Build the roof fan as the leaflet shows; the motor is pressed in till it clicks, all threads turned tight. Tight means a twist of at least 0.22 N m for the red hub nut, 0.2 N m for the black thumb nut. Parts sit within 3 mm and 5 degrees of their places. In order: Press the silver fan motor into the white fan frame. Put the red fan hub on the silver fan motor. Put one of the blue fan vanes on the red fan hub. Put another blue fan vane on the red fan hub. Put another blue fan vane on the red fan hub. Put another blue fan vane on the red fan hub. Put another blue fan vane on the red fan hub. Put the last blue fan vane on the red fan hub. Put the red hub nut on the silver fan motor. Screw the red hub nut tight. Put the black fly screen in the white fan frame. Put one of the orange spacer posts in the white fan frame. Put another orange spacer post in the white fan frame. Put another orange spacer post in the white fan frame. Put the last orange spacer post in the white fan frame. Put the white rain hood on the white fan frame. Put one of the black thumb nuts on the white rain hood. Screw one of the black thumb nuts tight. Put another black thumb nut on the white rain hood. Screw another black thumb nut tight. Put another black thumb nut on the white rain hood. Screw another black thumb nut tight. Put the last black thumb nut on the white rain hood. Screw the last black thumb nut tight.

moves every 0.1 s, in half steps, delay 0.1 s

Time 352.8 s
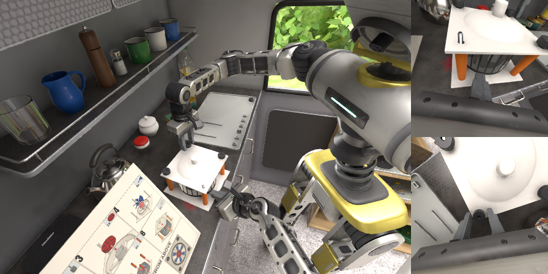C541 R470631390500600500451500413034e513581447 L490651352439550561571501571000e545609251

R498502500500388500500
R498502500500396500500e498488502
R500500500500434500500
R500500500500476500500
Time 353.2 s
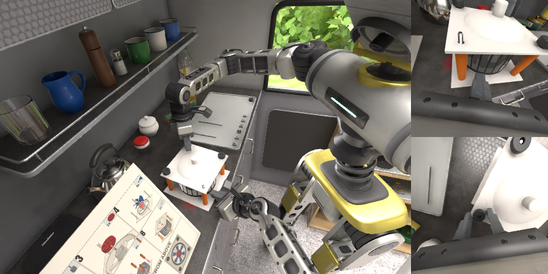C541 R470631390500600500530500405034e513579448 L490651352439550561571501571000e545609251

hold
hold
R498502500500500500465
hold
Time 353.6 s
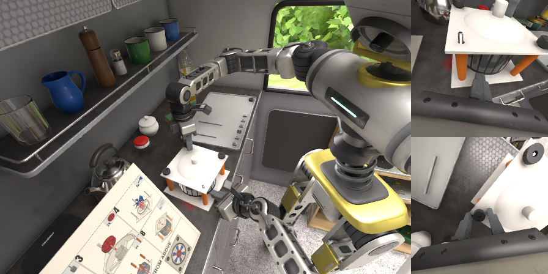C541 R470631390500600500540500408034e513578448 L490651352439550561571501571000e545609251

hold
hold
R498502500500526500500
R498502500500570500500
R498502500500602500500
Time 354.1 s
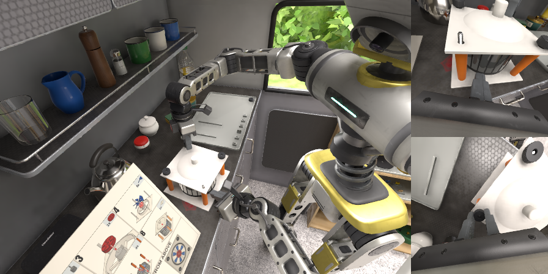C541 R470631390500600500533500406022e513579448 L490651352439550561571501571000e545609251

R498502500500612500500
R498502498500612500500
R498502498500612500500
R498502500500612500500
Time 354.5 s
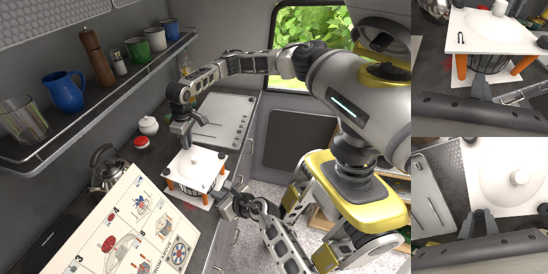C541 R470631390500600500456500410022e513581447 L490651352439550561571501571000e545609251

R498502500500612500500e502500502
R498502500500614500500
R498502498500614500500
R498502498500612500500
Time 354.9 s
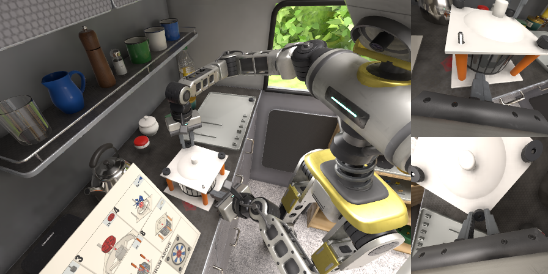C541 R470631390500600500403500474022e513581447 L490651352439550561571501571000e545609251

R498502498500612500500
R498502498500612500500
R498502500500612500500
R498502500500612500500
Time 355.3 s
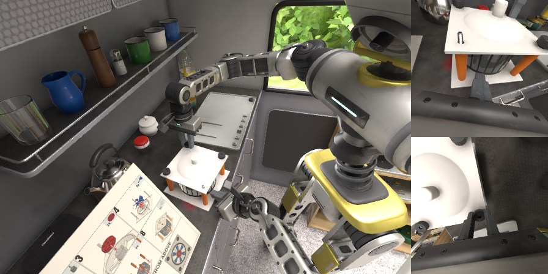C541 R470631390500600500416500555022e514584447 L490651352439550561571501571000e545609251

R498502498500614500500e500502500
R498502498500614500500
R498502500500612500500
R498502500500612500500
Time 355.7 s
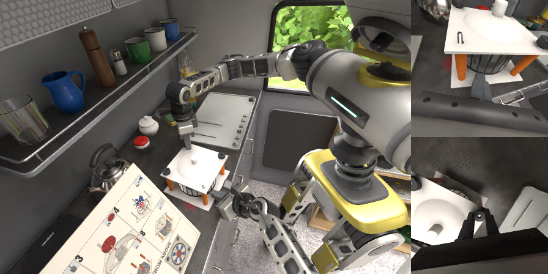C541 R470631390500600500486500599022e514585446 L490651352439550561571501571000e545609251

R498502500500612500500
R498502500500612500500
R498500500500614500500
R498500500500614500500
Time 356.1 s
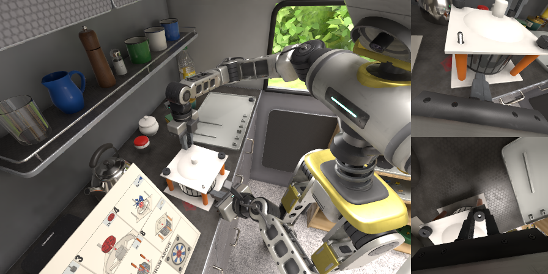C541 R470631390500600500564500577022e514588446 L490651352439550561571501571000e545609251

R498502500500612500500
R498502500500612500500e500508494
R498502500500614500500
R498502500500588500500
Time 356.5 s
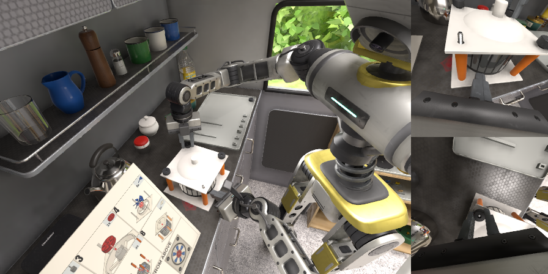C541 R470631390500600500600500503022e515591445 L490651352439550561571501571000e545609251

R498500500500542500500
hold
hold
hold
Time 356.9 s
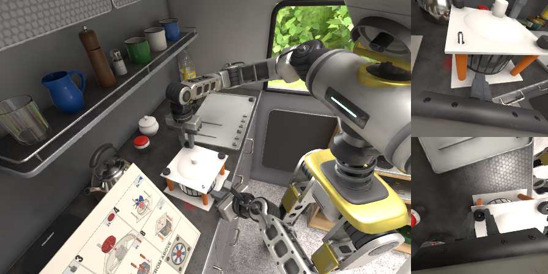C541 R470631390500600500593500463022e515592444 L490651352439550561571501571000e545609251

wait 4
R498498500500500500512
hold
R498500500
hold
R498502500500474500500
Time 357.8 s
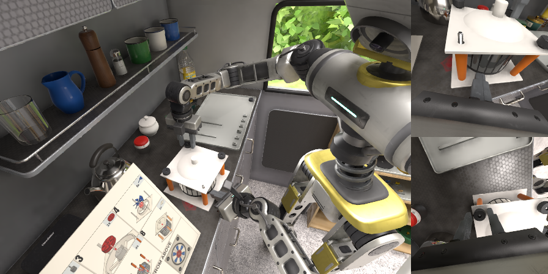C541 R470631390500600500593500463034e515592444 L490651352439550561571501571000e545609251

R498502500500430500500
R498502500500398498500
R500502500500388498500
R498502500500386500500
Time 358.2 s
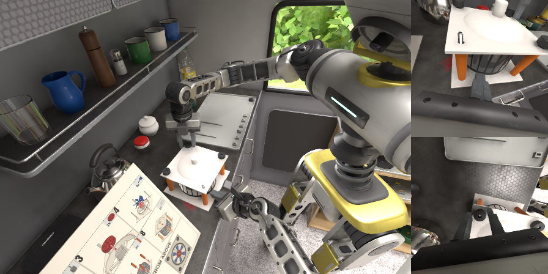C541 R470631390500600500600500508034e515591444 L490651352439550561571501571000e545609251

R498502500500386500500e497482506
R498500500500386500500
R498500500500386500500
R500502498500386500500
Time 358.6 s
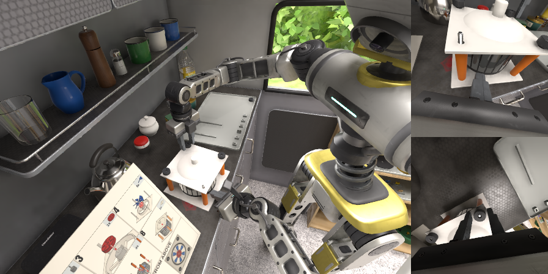C541 R470631390500600500560500580034e514587446 L490651352439550561571501571000e545609251

R500502500500386500500
R498500500500386500500
R498500500500386500500
R498502500500386500500
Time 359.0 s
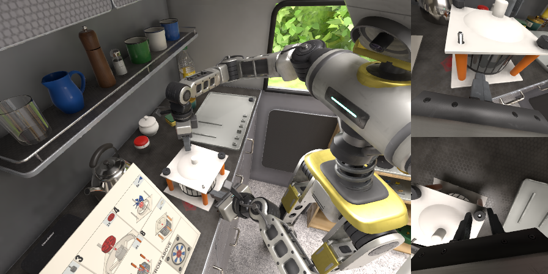C541 R470631390500600500478500598034e514586446 L490651352439550561571501571000e545609251

R498502500500386500500e496486502
R498502500500386500500
R498500500500386500500
R498500500500386500500
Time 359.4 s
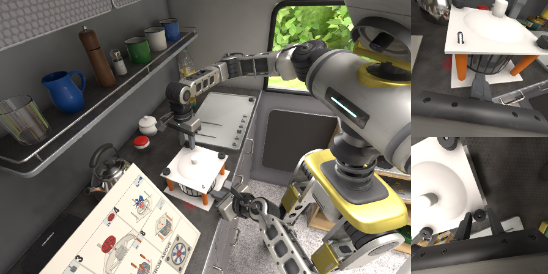C541 R470631390500600500412500548034e514583447 L490651352439550561571501571000e545609251

R498502500500386500500
R498502500500386500500
R498500500500386500500
R498502500500386500500
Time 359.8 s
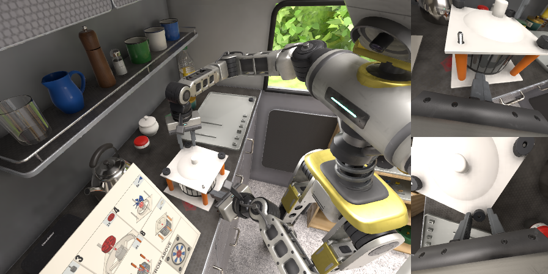C541 R470631390500600500406500465034e513582447 L490651352439550561571501571000e545609251

R498502500500386500500e498484504
R498502500500412500465
R498500500500458500500
R500502500500488500500
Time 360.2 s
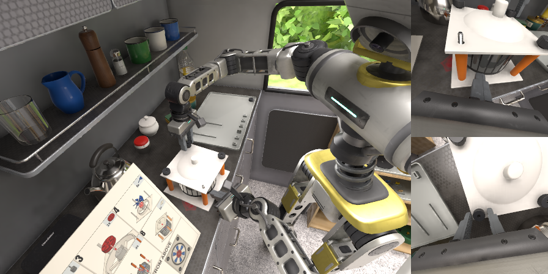C541 R470631390500600500459500409033e513579448 L490651352439550561571501571000e545609251

hold
R498500500500524500500
R498500500500568500500
R498500500500598500500
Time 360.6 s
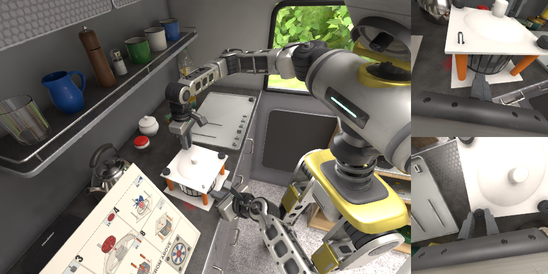C541 R470631390500600500457500410022e513580448 L490651352439550561571501571000e545609251

R498500498500606500500
R498500498500606500500
R498500498500608500500
R498500498500608500500
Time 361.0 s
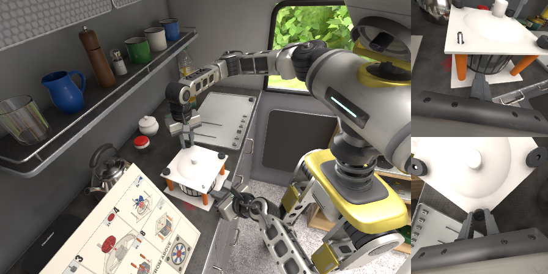C541 R470631390500600500407500464022e513581447 L490651352439550561571501571000e545609251

R498500498500606500500
R498500498500606500500
R498500498500608500500e500504498
R498500498500608500500
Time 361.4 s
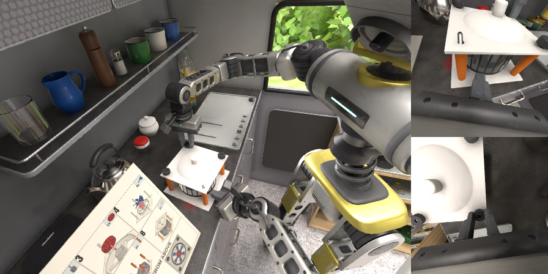C541 R470631390500600500409500542022e514584447 L490651352439550561571501571000e545609251

R498500500500606500500
R498500500500606500500
R498500500500608500500
R498500500500608500500
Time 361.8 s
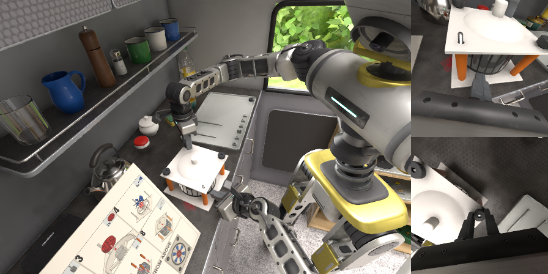C541 R470631390500600500467500595022e514585446 L490651352439550561571501571000e545609251

R498500500500608500500e500504498
R498500500500584500500
R498500500500542500500
hold
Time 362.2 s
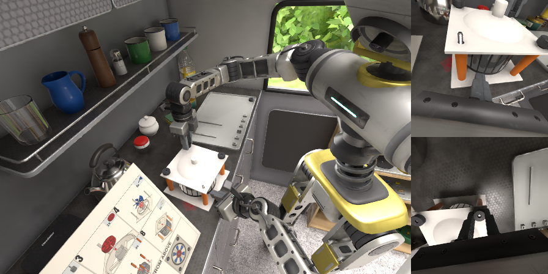C541 R470631390500600500539500592022e514587446 L490651352439550561571501571000e545609251

hold
R498500500500504500513
hold
R498502500
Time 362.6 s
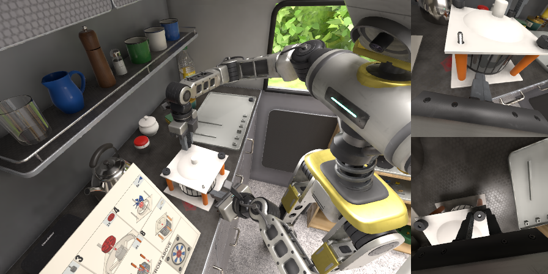C541 R470631390499600500544500590036e514587446 L490651352439550561571501571000e545609251

hold
R500498500
R500480502500498498500
R505462508500496500500
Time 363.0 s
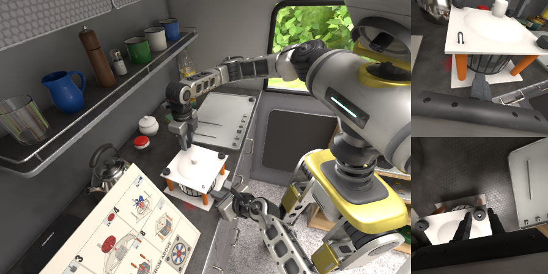C541 R470630390500600500544500590035e514587446 L490651352439550561571501571000e545609251

R525466536500484500500
R548482566500470500500
R559500583500462500500
R561512585500460498500
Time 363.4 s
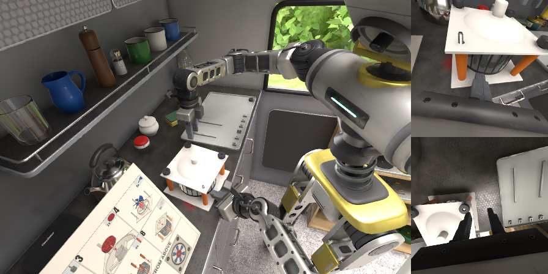C541 R477624400499600500529500596035e520582453 L490651352439550561571501571000e545609251

R563518585500460498500
R563518585500460500500
R563516585500460500500
R563516585500460498500
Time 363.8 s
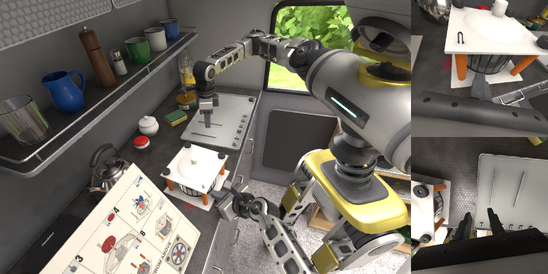C541 R491627419499600500499500600035e540570468 L490651352439550561571501571000e545609251

R561518587502460498500
R561518587502460500500e582412501
R563516587500462500500e578424492
R563516587500460500500
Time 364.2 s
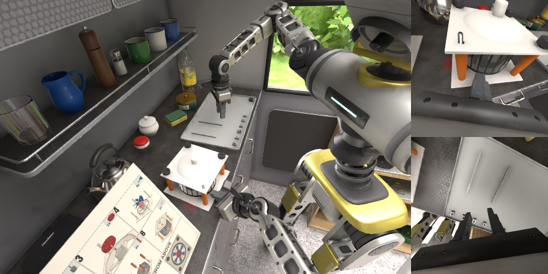C541 R504631438500600500470500595035e559549472 L490651352439550561571501571000e545609251

R561516587500460500500
R563518587500460498500
R563518587500460498500
R561516585500458500500
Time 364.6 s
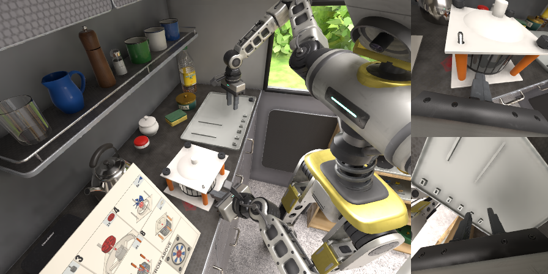C541 R519635457500600499443500582035e573537468 L490651352439550561571501571000e545609251

R561516585502458500500
R563516587502460500500
R563516587500460500500e540512495
R561516585500460500500
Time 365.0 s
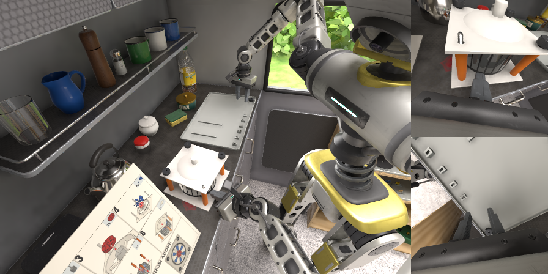C541 R532638477500600500422500562035e582533465 L490651352439550561571501571000e545609251

R557516578502462500500
R550514568502466498500
R536510549500474498500
R523508532500482500500
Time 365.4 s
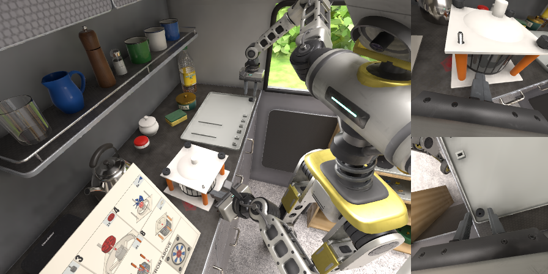C541 R544641493500600500408500540035e589537465 L490651352439550561571501571000e545609251

R509506517
R502506506
R498506500
hold
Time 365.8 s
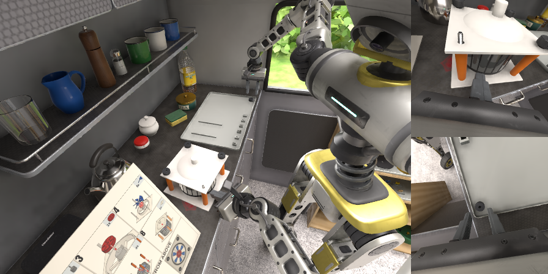C541 R547643496500600500406500534035e590539465 L490651352439550561571501571000e545609251

hold
hold
R498500500500512500497
R498500500500524500500
R498502500500540498500
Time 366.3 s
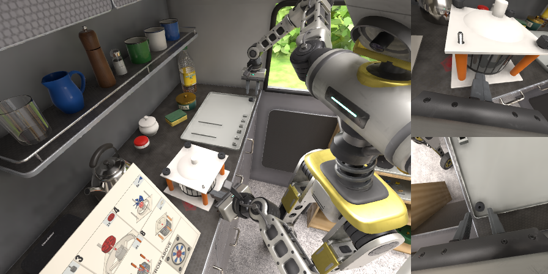C541 R546643496499600500407500538032e590539466 L490651352439550561571501571000e545609251

R498502500500554498500
R496502500500566500500
R496500498500574500500
R498500498500576500500
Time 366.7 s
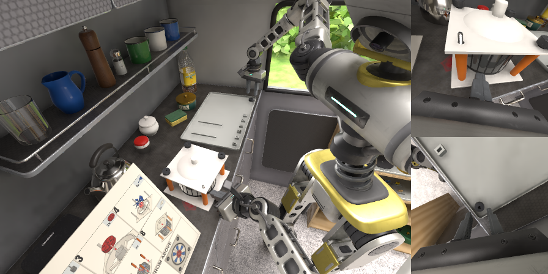C541 R546643496500600500428500570032e588538466 L490651352439550561571501571000e545609251

R498502498500576500500
R498502500500576500500
R496502500500576500500
R496502500500572500500
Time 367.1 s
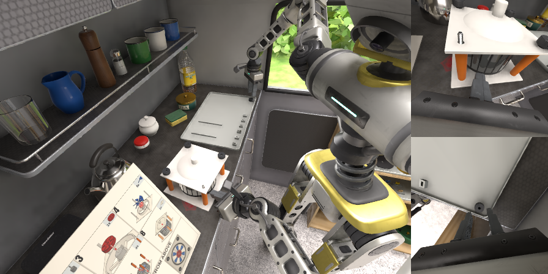C541 R546643496500600500478500598032e584535466 L490651352439550561571501571000e545609251

R498502500500566500500
R498500500500552500500
R498502500500536500500
R498504500500518498500
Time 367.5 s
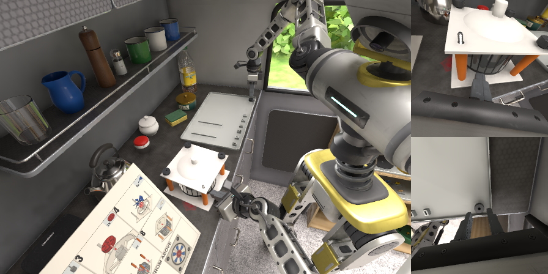C541 R546643496499600500526500597032e581533466 L490651352439550561571501571000e545609251

R498506500
R498506498
R500504500500500500500
hold
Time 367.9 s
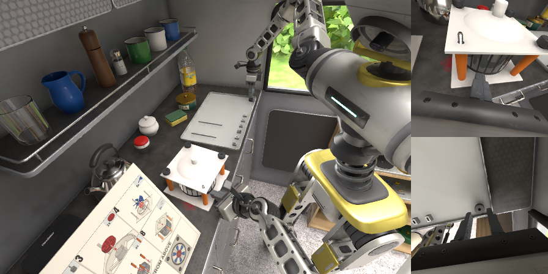C541 R546644496500600500534500594032e579533466 L490651352439550561571501571000e545609251

hold
hold
R498514500
R498528498
R500532500
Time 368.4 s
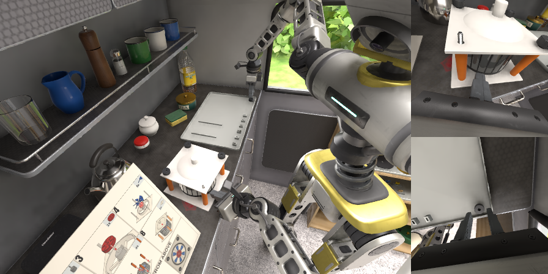C541 R546645496500600500534500594032e579534466 L490651352439550561571501571000e545609251

R500530500
R500526500
R498520500
R498510500
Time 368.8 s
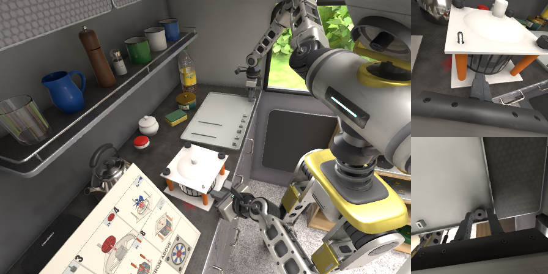C541 R546652495500600500534500594032e577538468 L490651352439550561571501571000e545609251

hold
hold
R498500500500500500467
hold
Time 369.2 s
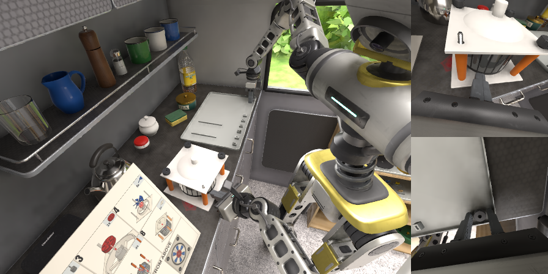C541 R546653495500600500534500594032e576538469 L490651352439550561571501571000e545609251

hold
hold
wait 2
R498480498500498500500
R493462493500492500500
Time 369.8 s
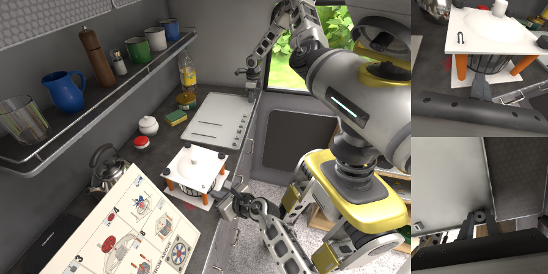C541 R546653495500600500534500594024e576538469 L490651352439550561571501571000e545609251

R475464466500468500500
R455476440498442500500e489474491
R444482424500426498500e481480494
R441484421500422500500e484490497
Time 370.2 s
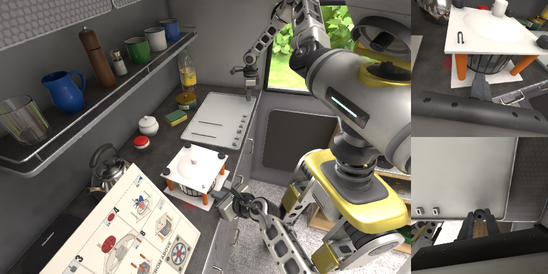C541 R539646486500600500504500600024e577533466 L490651352439550561571501571000e545609251

R441482419500422500500
R441482419498422500500
R439484419498422500500
R439484421500424500500
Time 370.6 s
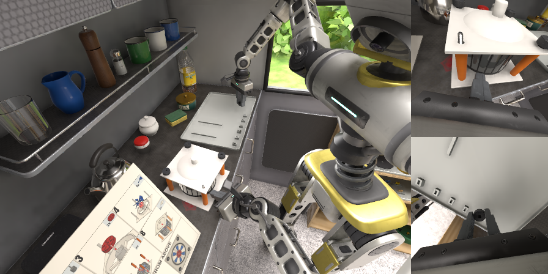C541 R527642468500600500447500585024e573531466 L490651352439550561571501571000e545609251

R441482421500424500500
R441482421500422500500
R441484419500422500500
R441484419498422500500
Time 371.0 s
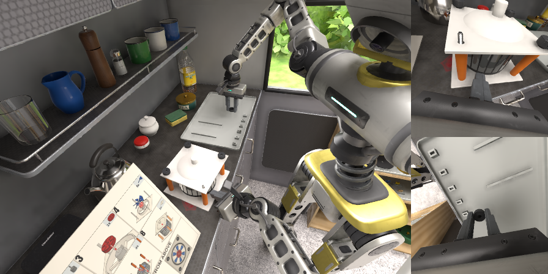C541 R514637451500600501408500540024e567535468 L490651352439550561571501571000e545609251

R443482418498424500500
R447482418500424500500
R453484416500422500500
R457484413500422500500
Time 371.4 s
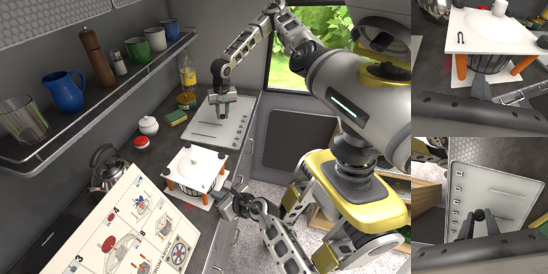C541 R503633432500600500402500482024e557547471 L490651352439550561571501571000e545609251

R462484411500422500500
R468482408500422500500
R474482406500422500500
R478484404500424500500e418586453
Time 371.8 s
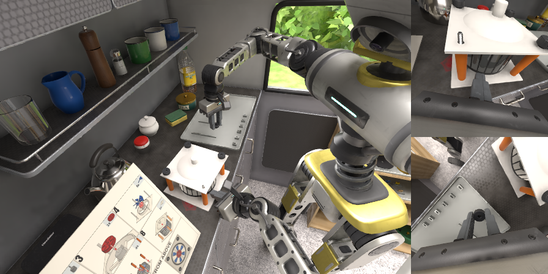C541 R496629412500600500429500430024e543569469 L490651352439550561571501571000e545609251

R480484403500424500500
R480482403500422500500
R482482401498422498500e416532429
R482484401498422500500e418500431
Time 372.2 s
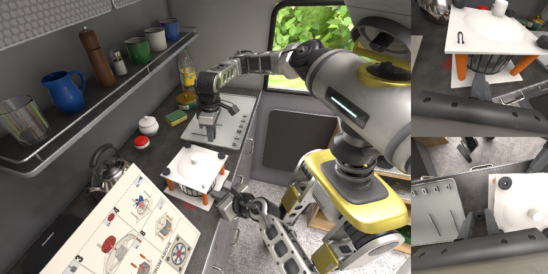C541 R492625391500600500479500402024e525585456 L490651352439550561571501571000e545609251

R482484403500422500500e420476430
R482484403500422500500e426466428
R482486403498422500500e435472421
R482488403498422500500e445482416
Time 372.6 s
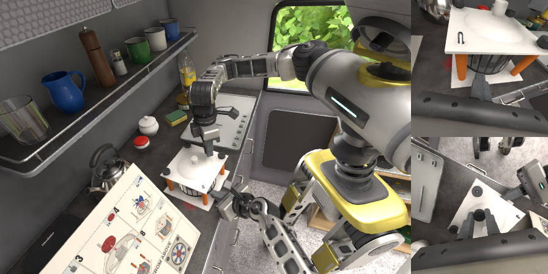C541 R489621370500600501538501407024e508582440 L490651352439550561571501571000e545609251

R482490405500424500500e451474420
R483490411500430500500e459470421
R484492427498442500500
R490496447498458500500
